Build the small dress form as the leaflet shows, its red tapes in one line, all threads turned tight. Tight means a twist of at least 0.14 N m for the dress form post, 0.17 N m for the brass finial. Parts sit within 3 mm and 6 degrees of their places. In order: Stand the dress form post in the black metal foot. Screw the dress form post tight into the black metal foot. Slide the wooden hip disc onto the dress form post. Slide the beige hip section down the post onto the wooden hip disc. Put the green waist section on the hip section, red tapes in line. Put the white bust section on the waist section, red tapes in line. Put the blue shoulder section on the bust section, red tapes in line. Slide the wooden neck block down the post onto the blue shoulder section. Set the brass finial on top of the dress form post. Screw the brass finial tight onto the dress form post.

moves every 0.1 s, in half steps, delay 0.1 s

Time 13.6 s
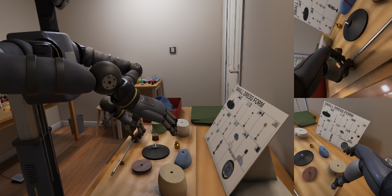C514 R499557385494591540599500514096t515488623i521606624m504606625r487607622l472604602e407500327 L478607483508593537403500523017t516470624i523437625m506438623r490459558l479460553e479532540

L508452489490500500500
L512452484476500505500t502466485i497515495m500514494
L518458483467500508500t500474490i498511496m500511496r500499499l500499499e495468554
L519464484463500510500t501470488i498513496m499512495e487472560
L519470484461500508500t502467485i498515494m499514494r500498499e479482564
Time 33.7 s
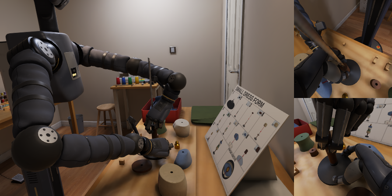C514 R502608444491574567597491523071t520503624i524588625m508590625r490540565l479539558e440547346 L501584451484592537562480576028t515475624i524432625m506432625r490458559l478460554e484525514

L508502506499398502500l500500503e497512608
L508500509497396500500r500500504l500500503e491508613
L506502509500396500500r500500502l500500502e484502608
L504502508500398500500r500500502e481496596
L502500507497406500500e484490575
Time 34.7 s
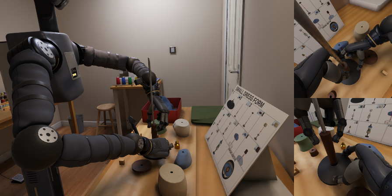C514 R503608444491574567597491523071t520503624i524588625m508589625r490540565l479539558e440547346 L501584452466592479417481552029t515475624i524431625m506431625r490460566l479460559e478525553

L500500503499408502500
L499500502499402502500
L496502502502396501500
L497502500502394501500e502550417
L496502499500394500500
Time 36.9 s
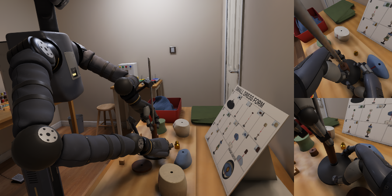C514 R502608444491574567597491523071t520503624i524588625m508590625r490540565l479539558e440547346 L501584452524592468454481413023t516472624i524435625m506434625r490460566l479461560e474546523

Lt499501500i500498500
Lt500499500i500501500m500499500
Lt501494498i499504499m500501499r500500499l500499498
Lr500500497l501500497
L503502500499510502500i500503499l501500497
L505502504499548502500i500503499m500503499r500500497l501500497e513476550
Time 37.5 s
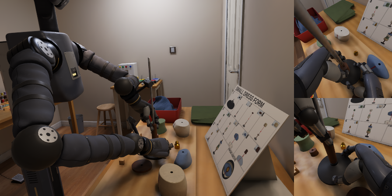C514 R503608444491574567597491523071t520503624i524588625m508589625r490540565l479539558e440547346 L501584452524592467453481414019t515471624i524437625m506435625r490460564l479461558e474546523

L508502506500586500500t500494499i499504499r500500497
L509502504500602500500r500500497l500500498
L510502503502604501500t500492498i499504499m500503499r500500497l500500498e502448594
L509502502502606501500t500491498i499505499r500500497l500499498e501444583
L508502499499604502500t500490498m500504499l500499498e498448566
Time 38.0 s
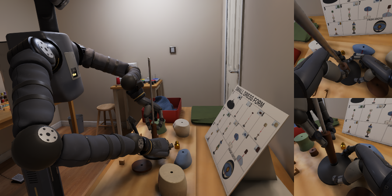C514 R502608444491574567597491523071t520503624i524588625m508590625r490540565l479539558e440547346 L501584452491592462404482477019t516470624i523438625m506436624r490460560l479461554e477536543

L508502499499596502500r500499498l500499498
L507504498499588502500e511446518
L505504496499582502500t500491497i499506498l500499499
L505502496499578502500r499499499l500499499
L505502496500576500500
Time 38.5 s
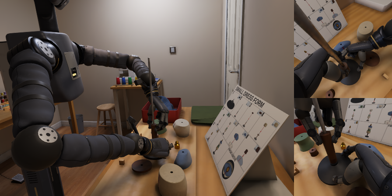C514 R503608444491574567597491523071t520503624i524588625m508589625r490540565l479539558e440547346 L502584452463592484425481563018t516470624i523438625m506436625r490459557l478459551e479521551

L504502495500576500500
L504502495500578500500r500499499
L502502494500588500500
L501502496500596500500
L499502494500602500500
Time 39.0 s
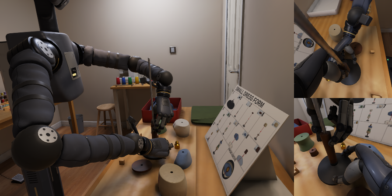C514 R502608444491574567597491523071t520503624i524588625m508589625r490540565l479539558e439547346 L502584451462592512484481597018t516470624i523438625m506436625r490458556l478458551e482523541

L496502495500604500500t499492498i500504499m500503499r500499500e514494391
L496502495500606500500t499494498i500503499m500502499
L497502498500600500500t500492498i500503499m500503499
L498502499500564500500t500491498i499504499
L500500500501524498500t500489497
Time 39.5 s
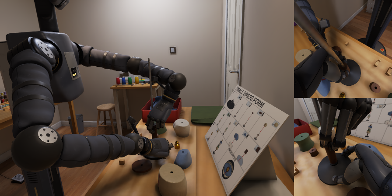C514 R503608444491574567597491523071t520503624i524588625m508589625r490540565l479539558e439547346 L501585451486592537568482571019t515471624i524439625m506437624r490457556l478458551e484523513

L502500501501506498500
hold
Lt500491498i500503499
Lt500494499i500502500m500501500
L503502500500502500500t500498500i500501500
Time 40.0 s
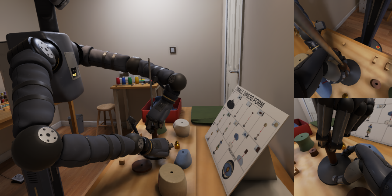C514 R503608444491574567597491523071t520503624i524588625m508589625r490540565l479539558e439547346 L501584451489592538572481567019t515471624i524439625m506436624r490457556l478458551e484523510

L502502501500506500500t500501500i500499500m500499500
L502502501500506500500t500502500i500498500m500498500
L503502500500506500500t500503500i500497500m500496500
L503502500500508500500i500496500
Li500495500r500501502l500501501
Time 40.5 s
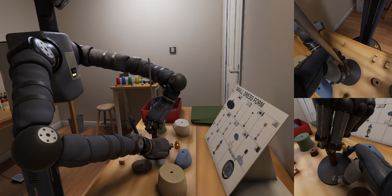C514 R503608444491574567597491523071t520503624i524588625m508589625r490540565l479539558e439547346 L501585451491592539575481563025t515474624i524436625m506433625r490457556l478458551e483523508

L503500502500496500500m500499500r500503503l500501504
L505500504500482500500m500499500r500502506l500501503
L505502504500448500500i500499500r500501505l501501505e506502552
L508502503500416500500r500501504l500500503
L510502507500402500500m500499501r500501503l500500503
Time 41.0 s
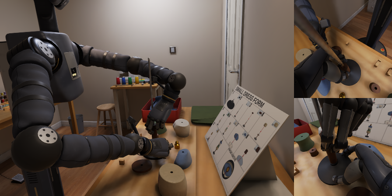C514 R502608444491574567597491523071t520503624i524588625m508590625r490540565l479539558e439547346 L501585451478592534548480585029t515475624i524431625m506431625r490460563l478460557e484523518

L507502508499398502500r500500502e493504610
L505500506497396500500r500500502e489494609
L504500508498398499500l501501502e485490596
L501502508499408502500r500500501e485480581
L502500507499418502500
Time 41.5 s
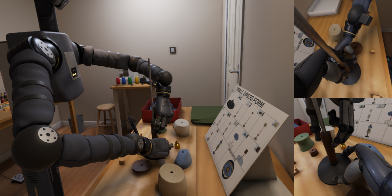C514 R503608444491574567597491523071t520503624i524588625m508589625r490540565l479539558e439547346 L502585452461592502459481589029t515475624i524431625m507430626r490460566l479461559e482521545

L502500504499422502500e488490543
L500502503499424502500
L499502504500424500500
L501500506500422500500
L499502504500418500500
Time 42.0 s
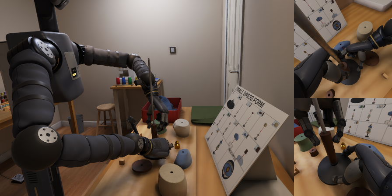C514 R503608444491574567597491523071t520503624i524588625m508589625r490540565l479539558e439547346 L501584452468592477413481546029t515475624i524431625m506430626r490460566l479461560e479520552

L499502504500410500500
L498502503500402500500
L497502500500398500500e503550435
L497502500500398500500
L497502498500398500500e501546406
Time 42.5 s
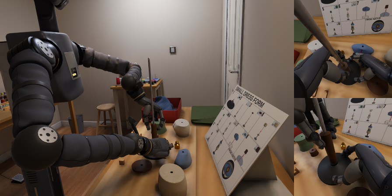C514 R503608444491574567597491523071t520503624i524588625m508589625r490540565l479539558e439547346 L501584452502591459414481453029t515475624i524431625m506430626r490460566l479461560e478536540

L495502496502400501500
L497502498502436501500
L500504500502476501500
hold
hold
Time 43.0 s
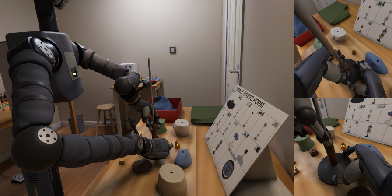C514 R502608444491574567597491523071t520503624i524588625m508590625r490540565l479539558e439547346 L501584452521591465446481418029t515475624i524431625m506430626r490460566l479461560e477542527

Lt500497500i500504500m500504500
Lt500495500i500505500m500506500
Lt500495500i500505500m500506500
Lt500496500i500505500
Lt500500499i500501500m500502499
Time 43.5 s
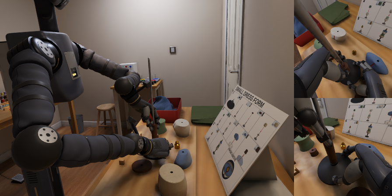C514 R502608444491574567597491523071t520503624i524588625m508589625r490540565l479539558e439547346 L501585452521592466446481418020t515471625i524437626m507435626r490460566l479461560e477542526

Lt500495499i499502499m500504498r500499499l500500499
Lt501491497i499504498m500506497r500500497l500500497
Lt501488497i499505498m499507497l501500497
L502500501500506500500t501489497r500500497
L505500504499540502500t501493499i500503500m500505499r500500497l501499498e508476539
L509502504499578502500r500500497l500500498
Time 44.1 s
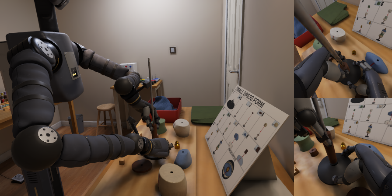C514 R502608444491574567597491523071t520503624i524588625m508590625r490540565l479539558e439547346 L501585452516592463436481426019t515470624i524437625m506436625r490460562l479461556e477540530

L509502504500596500500r500500497l500500498e505452591
L509502502500602500500t500492498i499503499r500500497l500500498e500450587
L510502500499602502500t499490497l500499498e497450575
L508502499499600502500i499504499m499505498r500499498l500499498e497452558
L507502498500594500500t500489497m499506498
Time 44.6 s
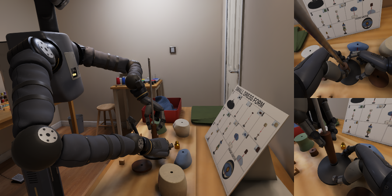C514 R503608444491574567597491523071t520503624i524588625m508589625r490540565l479539558e439547346 L501585452479592466402481509019t516470624i524437625m506436626r491460558l479460553e478527551

L505502496500586500500i499505498l500499499e510446513
L505502496500580503500t500490497r499499499l500499499
L505502496500574503500
L505502496499572502500
L504502495500574500500t499490497r500498499
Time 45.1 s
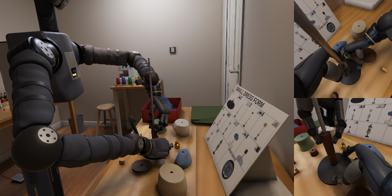C514 R502608444491574567597491523071t520503624i524588625m508589625r490540565l479539558e439547346 L502585452462592487430481569018t516470624i523437625m506436626r490459557l478459551e480517551

L502502494500574500500
L502502494500582500500t499491497i500504499
L501502496500594500500t500492498m501505498
L499502494500602500500
L498502493500604500500e512498394
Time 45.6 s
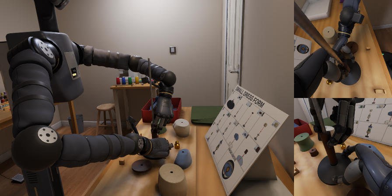C514 R503608444491574567597491523071t520503624i524588625m508589625r490540565l479539558e439547346 L502585452465592518501481598019t515470624i524437625m506436626r490457556l478459551e483523537

L496502495500602500500t499493498i499502499m500504498
L495502496502600501500t500491498i499502500
L496500499502572501500t500490497i499503499m499505498
L500500500500530500500t500489497i499504499
Lt500488497m500504499
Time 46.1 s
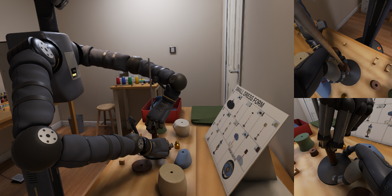C514 R503609444491574567597491523071t520503624i524588625m508589625r490540565l479539558e439547346 L501585451488592538571481568019t515471624i523438625m506437625r490457556l478459551e484522510

L503502502501500498500
Lt500491498i500502500m500503500
L502502501501502498500t500496499i500501500m500502500
L502502501500506500500t500501500i500500499m500500499
L502502501500508500500t500502500i500498500m500498500
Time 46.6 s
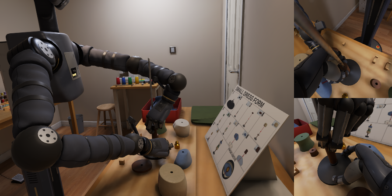C514 R503608444491574567597491523071t520503624i524588625m508589625r490540565l479539558e439547346 L501585451489592538573481566019t515472624i524438625m506436625r490457556l478459551e484522509

L502502501500508500500t500503500i500497500m500497500
L502502501500506500500t500504500i500496500m500496500
L503502500500506500500t500503500
L503502500500498500500t500501500i500497500m500498500r500500503l500501504
L504500501500486500500m500499500r500501504l500501503
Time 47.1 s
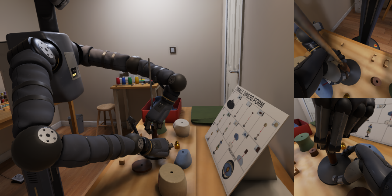C514 R502609444491574567597491523071t520503624i524588625m508589625r490540565l479539558e439547346 L501585451491592539576481562029t515476624i524433625m506432625r490457557l478459552e484522508

L505500504500454500500i500498500r500502507l501502506e508500543
L506502505500418500500m500499500
L510502507500398500500r500500503l500500503e501506608
L508502509499394502500r500500502l500500502e495500614
L507500508497396500500r500500502e490496607
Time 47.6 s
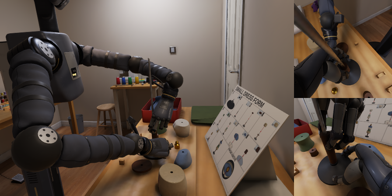C514 R503608444491574567597491523071t520503624i524588625m508589625r490540565l479539558e439547346 L502585451467592523514480597030t515476624i524431625m506431625r490459564l478461558e484522530

L505500506498400499500e485486596
L502500507500408500500r500501501e487476578
L501500506499420502500r500501501
L501500506499426502500
L501502506499426502500e485504536
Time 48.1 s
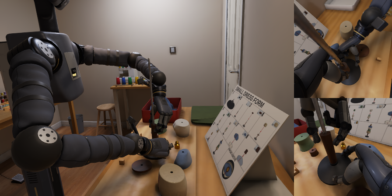C514 R503609444491574567597491523071t520503624i524588625m508589625r490540565l479539558e439547346 L502585452461592491438481576030t515476624i524431625m506431625r490460566l479461559e481517549

L499502504500424500500e481534528
L499502504500422500500
L502502504500418500500
L500502503500410500500
L498502503500402500500e500546460
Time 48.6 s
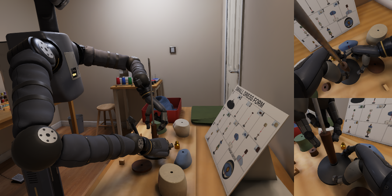C514 R503609444491574567597491523071t520503624i524588625m508589625r490540565l479539558e439547346 L501585452478592467402481511030t515476624i524431625m506431625r490460566l479461559e478527551

L497500500500396500500
L497502500500394500500e504548418
L496502499500392500500
L495502496502392501500e493550395
L495504496502414501500
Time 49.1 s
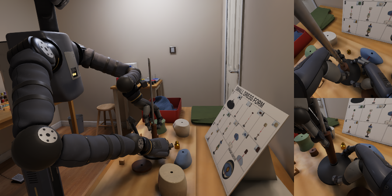C514 R502608444491574567597491523071t520503624i524588625m508589625r490540565l479539558e439547346 L501584452513591461431480430030t515476624i524431625m506431625r490460566l479461559e478538536

L498502499502456501500
L502502501502488501500
hold
hold
Lt500495500i500506500m500504500
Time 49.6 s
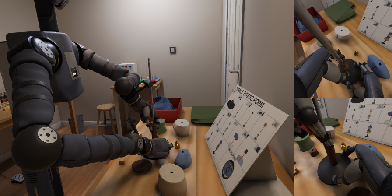C514 R502609444491574567597491523071t520503624i524588625m508590625r490540565l479539558e439547346 L501585452524592467454481413030t515476624i524431625m506431625r490460566l479461559e476543524

Li500509500
Lt500495500i500503500m500505500
Lt500495500i500501500m500505500
Lt500501500i500498500m500505500
Lt500498499i500501500m500500499
Lt501493498i499503500m500502499r500500498l500500499
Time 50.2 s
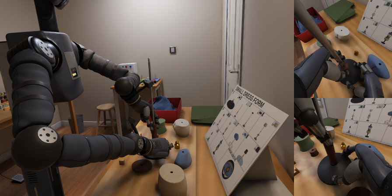C514 R502609444491574567597491523071t521503624i524588625m508590625r490540565l479539558e439547346 L501585452524592468454481413021t515472625i524435625m506436626r490460566l479461559e476543524

Lt501491497i499504499m500502498r500500497l501500497
L504502501500520500500t501493498i500503499m500503499r500500497
L508502503500562500500t501493498i500503499r500500497l501499497e513468560
L511502506500594500500m500504499r500500497e513450592
L511502506499604502500t501492498i499504499r500500497l500500498e505448596
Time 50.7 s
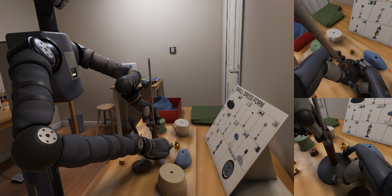C514 R502609444491574567597490523070t521504624i524588625m508590625r490540565l479539558e439547346 L501585452513592462430481431019t515470624i524436625m506435625r490460562l479460556e477540530

L510502503499606502500t500490498i499504499m500505499r500500497l500500498e499448589
L510502500500606500500l500500498e495450576
L508502499500602500500r500499497l500499498e498452553
L507502498499594502500m500505498l500499498e506444529
L505504496500586503500
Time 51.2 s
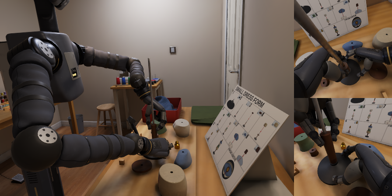C514 R502609444491574567597490523071t521503624i524588625m508590625r490540565l479539558e439547346 L501585452476592469404481520019t516470624i523437625m506436625r490460558l479460552e478526551

L505504496500578500500r499499499l500499499
L504502495499572502500
L504502495499572502500
L504502495500574500500r500498499
L502502494500576500500t499492498
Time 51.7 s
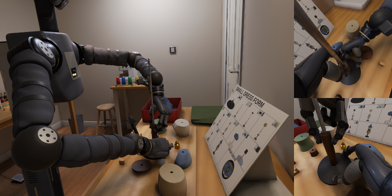C514 R502609444491574567597491523071t521503624i524588625m508589625r490540565l479539558e439547346 L502585452461592493442481579019t515470624i523437625m506435625r490458556l478458551e481518549

L502502494500586500500t499491497
L500502493500596500500
L498502493500602500500t500492498
L496502495500606500500t500493498i500503499m500504498
L496502495500606500500t500492498
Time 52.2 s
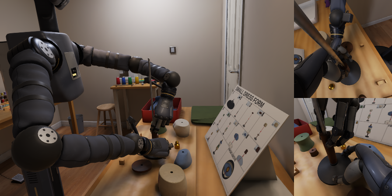C514 R503609444491574567597491523071t521503624i524588625m508589625r490540565l479539558e439547346 L502585452470592526523481595019t515470624i523437625m506436625r490457556l478458551e484523530

L495502496500598500500t500490498i500503499m500505499
L498502499500562500500t500489497e498488436
L500502500m500504499
L502502501501504498500
hold
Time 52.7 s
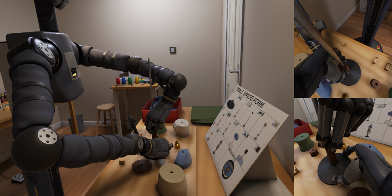C514 R503609444491574567597490523071t521503624i524588625m508589625r490540565l479539558e439547346 L501585451489592538572481567018t515471624i524438625m506437625r490457556l478458551e484522510

Lt500491498m500503499
L502502501500502500500t500497500i500501500m500501500
L502502501500506500500t500501500i500499500m500499500
L502502501500508500500t500502500i500498500m500498500
L502502501501506498500t500503500i500496500m500496500
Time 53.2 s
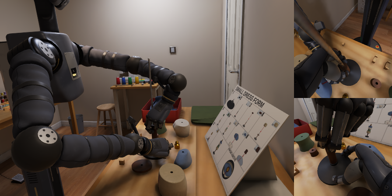C514 R502609444492574567597490523071t521503624i524588625m508589625r490540565l479539558e439547346 L501585451490592538574481564021t515472625i524438625m506436625r490457556l478458551e484522509

L503502500501506498500t500503500
L503502500500506500500i500497500r500501501l500500501
L504502501500496500500i500498500m500498500r500502504l501502503
L504502501500478500500i500498501r500501503l501502505
L506500502500442500500i500498501r500501506l500501503
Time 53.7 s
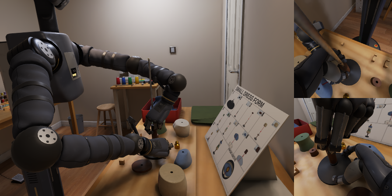C514 R502609444492574567597490523071t521503624i524588625m508590625r490540565l479539558e439547346 L501585451489592538572480567029t515475625i524432625m506431625r490459559l479460554e484522510

L508500506500410500500e505508594
L508502509499396502500r500500504l500500502e499506612
L507500508497394500500r500500502e492500614
L505500506498398499500r500500502e488496603
L504500508500402500500l500500502e486486589
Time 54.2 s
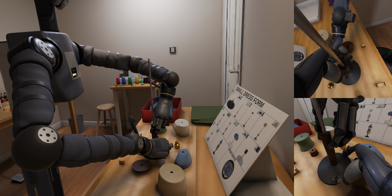C514 R503609444492574567597490523071t521503624i524588625m508589625r490540565l479539558e439547346 L502585452465592518498480598029t515476625i524431626m506431625r490459564l478460557e484523532

L502500507499410502500e487478570
L501500506497420500500r500501501
L501502506499424502500l501500501e489486542
L502502504499426502500
L500502503500426500500l501501501
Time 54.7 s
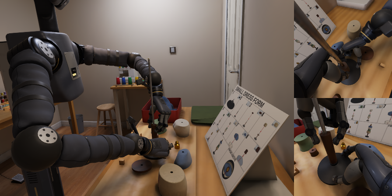C514 R502609444492574567597490523071t521503624i524588625m508590625r490540565l479539558e439547346 L501585452464592484424481562030t515476625i524431626m506431625r490460566l479460559e480519551

L499502504502422501500
L499502504500418500500
L500500503500408500500
L499502502500398500500
L497502500500394500500e505550434
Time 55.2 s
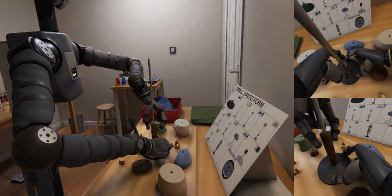C514 R502609444492574567597490523071t521503624i524588625m508590625r490540565l479539558e439547346 L501585452487592462403481486030t515476625i524431626m506431625r490460566l479461560e478529548

L496502499500394500500
L496502499500392500500e500550403
L495502496502394501500
L497502498502426501500
L498504499502468501500
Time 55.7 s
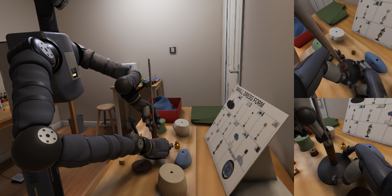C514 R502609444491574567597490523071t521503624i524588625m509590625r490540565l479539558e439547346 L501585452523591466451481415030t515476625i524431626m506431625r490460566l479461560e477542525

hold
hold
Lt500497500i500503500m500501501
Lt500494500i500506500m500504501
Lt500494500i500506500m500505500
